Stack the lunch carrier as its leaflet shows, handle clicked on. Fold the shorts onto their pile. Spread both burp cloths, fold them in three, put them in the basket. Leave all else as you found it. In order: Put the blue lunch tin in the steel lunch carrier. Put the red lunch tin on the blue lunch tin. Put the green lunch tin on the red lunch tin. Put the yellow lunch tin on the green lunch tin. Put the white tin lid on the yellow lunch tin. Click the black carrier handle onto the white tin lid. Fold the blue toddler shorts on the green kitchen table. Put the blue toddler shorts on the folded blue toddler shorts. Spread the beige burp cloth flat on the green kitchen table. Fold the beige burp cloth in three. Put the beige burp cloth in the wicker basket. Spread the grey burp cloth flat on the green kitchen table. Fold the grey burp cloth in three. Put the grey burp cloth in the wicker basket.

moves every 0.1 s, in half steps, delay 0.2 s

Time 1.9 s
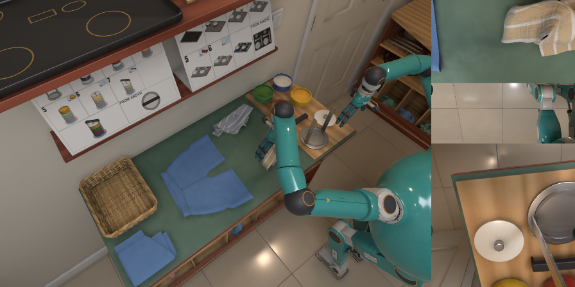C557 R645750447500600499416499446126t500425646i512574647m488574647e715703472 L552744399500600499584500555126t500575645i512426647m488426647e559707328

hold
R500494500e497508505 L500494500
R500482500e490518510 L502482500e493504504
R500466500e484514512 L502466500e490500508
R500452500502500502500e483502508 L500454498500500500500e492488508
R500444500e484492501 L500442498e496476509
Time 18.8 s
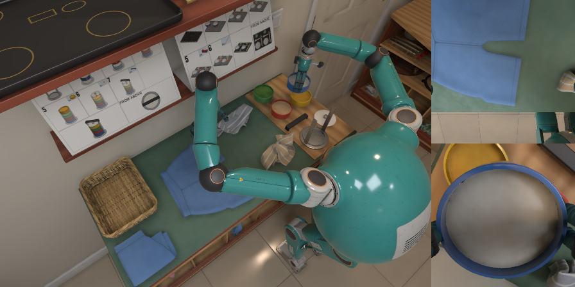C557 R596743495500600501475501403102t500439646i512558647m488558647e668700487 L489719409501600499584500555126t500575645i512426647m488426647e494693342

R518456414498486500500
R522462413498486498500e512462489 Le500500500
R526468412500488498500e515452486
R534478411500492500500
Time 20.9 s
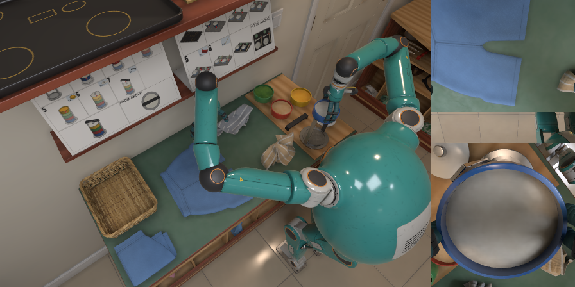C557 R613738444500600500493500400102t500439646i512558647m488558647e675689484 L489719409501600499584500555126t500575645i512426647m488426647e494692342

R500542500
R500534500
R500520500
R500506500
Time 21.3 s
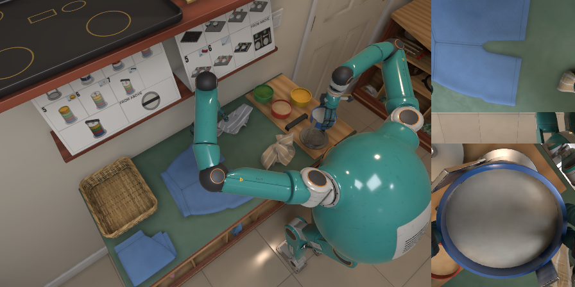C557 R613748444500600500493500400102t500439646i512558647m488558647e674694485 L489719409501600499584500555126t500575645i512426647m488426647e494692342

hold
hold
R500522500
R500548500
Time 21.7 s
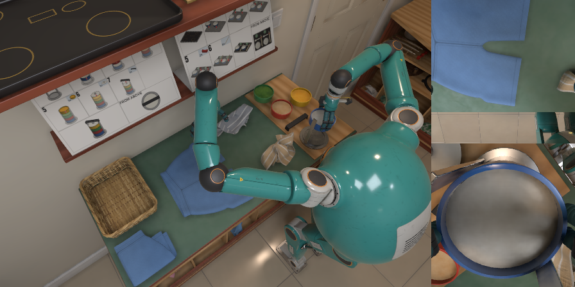C557 R613750444500600500493500400102t500439646i512558647m488558647e674694486 L489719409501600499584500555126t500575645i512426647m488426647e494692342

R500558500
R498558500
R498558500
R500558500e497530505
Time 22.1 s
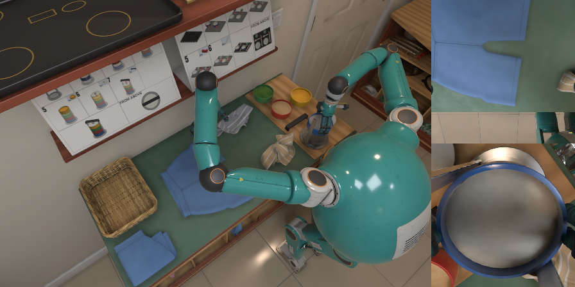C557 R613762444500600500493500400102t500439646i512558647m488558647e673701487 L489719409501600499584500555126t500575645i512426647m488426647e494692342

R500550500e497524503
R500538500
R500526500
R500518500
